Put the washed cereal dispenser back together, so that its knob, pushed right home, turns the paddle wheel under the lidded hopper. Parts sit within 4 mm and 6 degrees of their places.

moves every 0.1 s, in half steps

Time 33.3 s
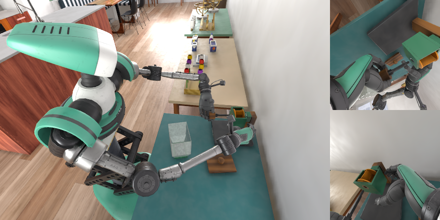C544 R579662383508550586600500491082t515499624i521596625m504595625r488596622l473597606e471645314 L549658398500490400501400510032t514476624i521429625m504429625r487438622l472434609e472642486

Lr501512496
hold
hold
hold
hold
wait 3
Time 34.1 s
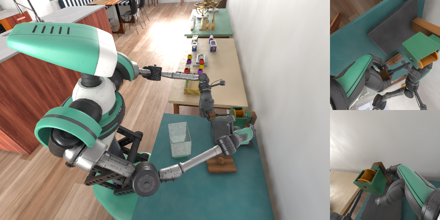C544 R579662383508550586600500491082t515499624i521596625m504595625r488596622l473597606e471645314 L549658398500490400501400510032t514476624i523429625m504429626r488450618l472434609e472642486

R500498502t500506500i500495500m500495500r500495500l500496502
R500496504 L502500500498500502500
R501496506t500506500i500495500m500495500r500495500l500496502 L506500499
R501496508t500505500i500495500m500495500r500495500l500496501 L510500499498502502500
R501496508t500505500i500495500m500495500r500495500l500495501 L510498499
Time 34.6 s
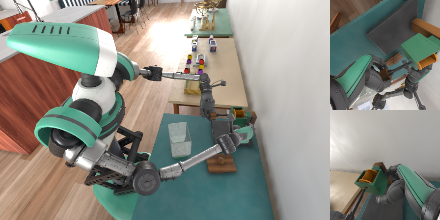C544 R579661385508550586600500491066t515507624i521588625m504588625r488588622l473589609e472645315 L550658398500489401502401511032t514476624i523429625m504429626r488450618l472434609e473643485

R501496506t500505500i500495500m500495500r500495500l500495501 L510498499
Rt500505500i500495500m500495500r500495500l499499499 L512498499
Rt500505500i500495500m500495500r500495500l499501499 L512500499
Rt500504500i500499500m500500499r500495500l499503498 L512500497
Rt500504500m500501500r500495500l499503498 L512498497
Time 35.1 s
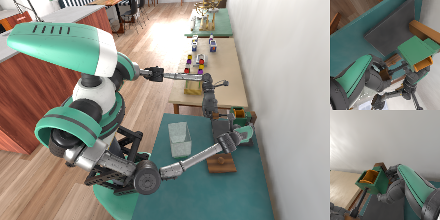C544 R580661385508550586600500491056t515513624i521584625m504584625r488580622l474582611e472644315 L553658398499489401502401511032t514476624i523429625m504429626r488450618l472434609e475643483

R498498500t500506500i500496500m500497500l499501498 L510498499
Rt501522496i500487499m500492499l499498498 L510498499500498500500
Rt503536490i499478497m500487498 L512498499
Rt504540487i499476496m500486497 L512498499
Rt504540487i499474495m500484497r500499500l500499500 L514498499
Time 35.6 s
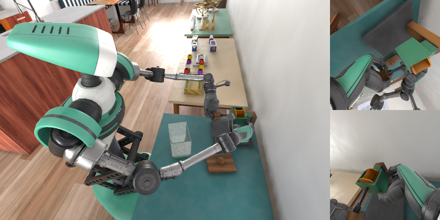C544 R579661385508550586600500491052t515517624i521583625m504584625r488578622l473580609e472645315 L555658398500489401503401511032t512476624i523429625m503428626r488450618l472434609e477643481

Rr500498500l500498500 L518498498
Ri500473495 L518498498
L518498500
L496502502i497514495m501516494
Li497511496r502503499
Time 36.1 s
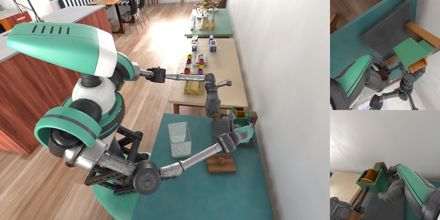C544 R580661385509550586600499490052t515518624i521584625m503584625r488576622l473578609e472644315 L557657397500489401502401511024t511472623i524438624m503429626r488449618l472434609e478643479

R498500500 Li497510497r502505499
L500502504500500502500t507467486i497509497r502506499
Li497509497r502506498
L500506504i497508497r501506497
R498498500 L502506504
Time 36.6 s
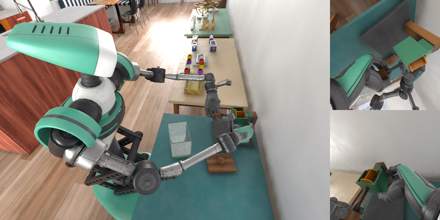C544 R580661385509550586600499490052t515518624i521584625m504584625r488576622l473578609e472644315 L557657397499489401501401511024t513472623i524437624m503429626r489450619l472434609e478643479

R496498500 L506506503
R492500501 L510506503
L512506503
R490500503 L516506503
R490500503t503536488i500470495m501480496 L520506504
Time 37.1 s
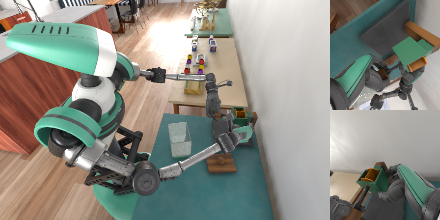C544 R579661385509550586599499490052t515520624i521587625m504587626r488576622l473578609e472645315 L558657397498489401502401511024t511472623i524437624m503428626r488450619l472434609e479643478

R490500503 L524504504
L527504506r500500499
Rt503536487i499470496m500481497 L527504506r501501499
L529504506r502501498
L527502506r503504497
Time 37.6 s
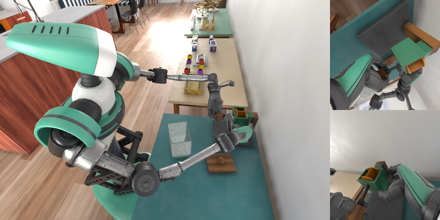C544 R579661385510550586599499489052t516523624i520590625m503589626r488576622l473578609e471645314 L560657396498489401502401511024t510470622i524436624m503427626r487447619l472434609e481642476

Lr503507497
Lr503509496
hold
hold
hold
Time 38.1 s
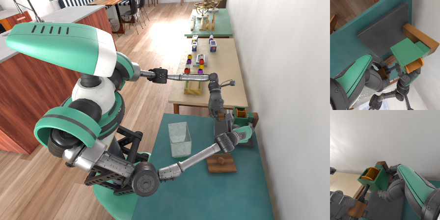C544 R579661385510550586599499489052t517523624i520590625m503589626r488576622l473578609e471645314 L561657396498489401502401511024t512471623i524436624m503428626r488448619l472434609e482642475

R492500505 L519508510502500502500
R490500505 L523508512502506502500
L527508514500508502500
R489502507 L527508512500508504500
L523506510500506504500
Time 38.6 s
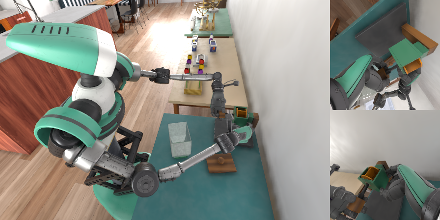C544 R578661384509550586599499490045t515531622i520591625m503590626r488576622l473578609e471645314 L563657398489489401502401511024t512471623i524437624m503428626r488448619l472434609e485640471

hold
hold
hold
R489502511t503513494
Rt500498502 L516506501
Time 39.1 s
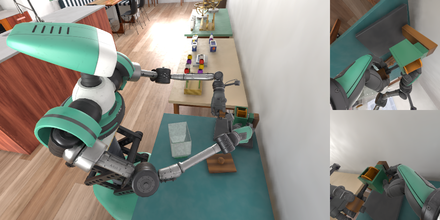C544 R579661384510550586599499489018t519555613i520588626m503587626r488576622l473578609e471645313 L563657399488489401502401511024t512471623i524437624m503428626r489449618l472434609e487639470

Rt499495503 L520506502502500502500
Rt499497502 L524506502502502502500
Rt500499500 L524506500500500504500r499502500
R502502500500500500500t500501499 L502502498500500500500
Lr500503500
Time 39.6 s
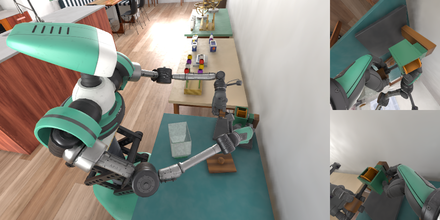C544 R579661383510550586599499489017t518551615i520584626m503583626r488576622l473578609e471645313 L564657399484489402502401511022t511470622i523437624m503429626r487448619l472434609e488638468

Rt501505498i500468494m501481496r500498500l500498500 Lr502505499
Rt501508497i500472493m501486497r500492500l500492500 L502502504i498505499r503507499
Ri500472493m501486498r500490500l500490500 Lt505473488m501512495r503507498
Rt500505498i500472492m501486497r500492500l500491500
Rt500503499i499473492m501486496r500494500l500494500 Lr501500499
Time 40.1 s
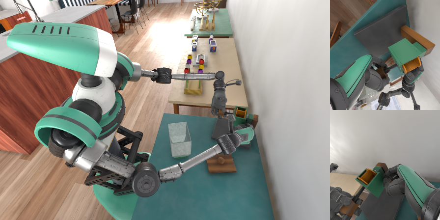C544 R580661382511550586599499488000t519560611i521572625m504569625r488566622l472567609e471645313 L563656399483489402501401511017t513467622i523439623m504432625r488450619l472434609e488638469

Rt500503500i499473492m501486496r500496500l500496500 Lr501500498
Rt500502500r500497500l500497500
hold
R491500509t500497502i500478493m500490497r500501500l500501500 L508506503r502503500
R496498502t498481509i500490497m500498499r500507500l500507501 L508504505r502505501
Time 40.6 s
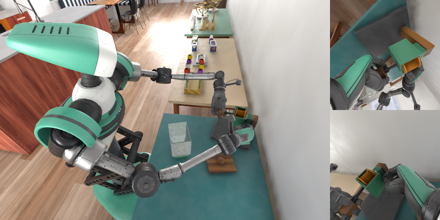C544 R580661382511550586599499488000t518560612i521569625m504567625r488563622l472565609e471645313 L563656399482489402501401511015t514466622i523438624m504434625r488449617l472434609e488638469

R497494490500500502500t497464512i500503500m500507500r500513500l500513500 L509502507
R498490476502510500500t498462510i500508500m500511501r500513500l500512500 L509502509
R507488467502520500500t499473504i501508500m500510501l500509499 L509502509
R523488470504528500500
R534486481504532500500i500501500
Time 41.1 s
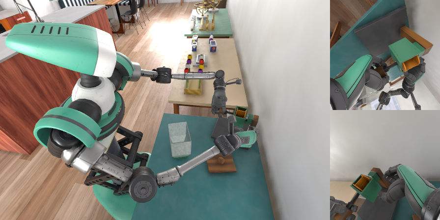C544 R583658376524548584596499473045t515517624i521578625m504577625r488577622l472580609e470646310 L563655399483489402501401511012t515463621i524435624m504437623r489453618l472434609e488638469

R535488491504530500500 Lr499497501
R532490495502524500500e507496515 L505508508m500505498r498493501
R524494496502518500500e509492509 Lt503488493i498509497m500502499r498495501
R512494497500512500500e506494503 Lt505488494r500499500
R504496500 Li499508498r501502500
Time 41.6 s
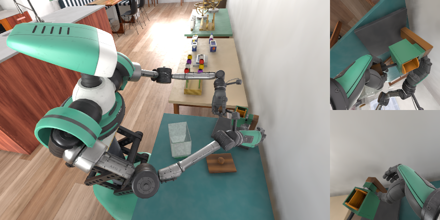C544 R589656374538547580590500457046t515517624i521577625m504578625r488578622l472580609e471645312 L564656400484489402502401511000t514453617i521438623m504443620r488448619l472434609e488638469

Li499507499
hold
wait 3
Rt515480500
Rt515478501
Rt515479499
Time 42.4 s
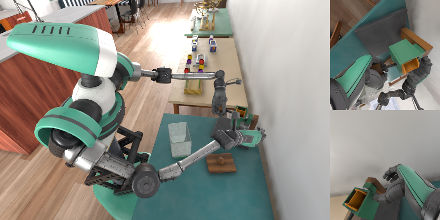C544 R589656374538547580590500457062t527500625i521577625m504578625r488578622l472580609e471645313 L564656400484489402502401511000t514453617i521438624m504444620r488450619l472434609e488638469

Rt515482494
Rt517488493
Rt518493493
Rt518498494
Rt516500494
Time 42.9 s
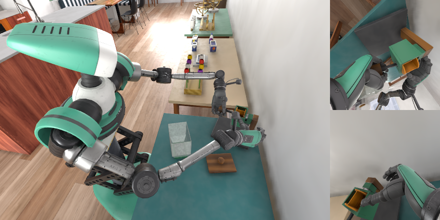C544 R589656374538547580590500457080t553483616i521577625m504578625r488578622l472580609e471645313 L564656400484489402502401511000t514453617i521438624m504444620r488450619l472434609e488638469

Rt516501493
Rt516502492
Rt515502492
Rt514503492
Rt513503491
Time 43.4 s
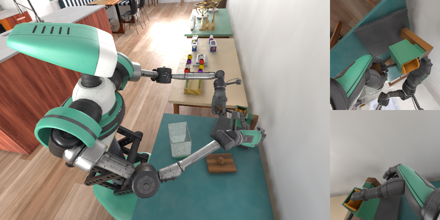C544 R589656374538547580590500457077t579485604i521577625m504578625r488578622l472580609e471645313 L564656400484489402502401510000t514453617i521438624m504444620r488450619l472434609e488638469

Rt514504489 Lt502494497i500503499
Rt513504489 Lt500501500i500499500
Rt511504490 Lm500499500r500499500l500499500
Rt510504490 Lt500501500i500498500m500498500r500498500l500498500
Rt510505489 Lt500501500i500498500m500497500r500497500l500497500
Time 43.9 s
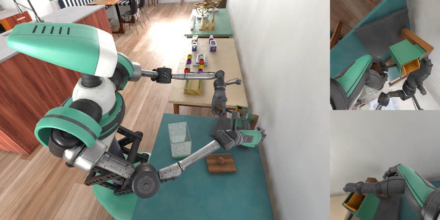C544 R589656374538547580590500457070t599492587i521577625m504578625r488578622l472580609e471645313 L564656400484490402502401510001t514455617i521437624m504443620r488449619l472433609e488638469

Rt510506488 Lt500504501i500497501m500496501r500496501l500496500
Rt510506487 Lt500519505i500488501m500488503r499483502l500491500
Rt509506487 Lt501529506i500482501m500481504r499477503l501488500
Rt508507486 Lt501529505i500480501m500480504r500475502l501484500
Rt508508484 Lt501524503i500482501m500479502r500477501l501486499
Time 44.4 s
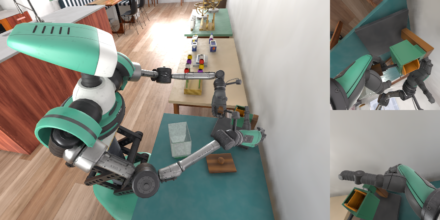C544 R589656374537547580590500457061t615502566i521577625m504578625r488578622l472580609e471645313 L564656401485489402502401510048t515483623i522417625m504423625r487424622l472418610e488638469

Rt507509483 Lt500515501l500491499
Rt506508483 Li499497500m500492500r500491499l500496499
Rt504507485 Lt500503500l500497499
hold
R503500510 L491498509
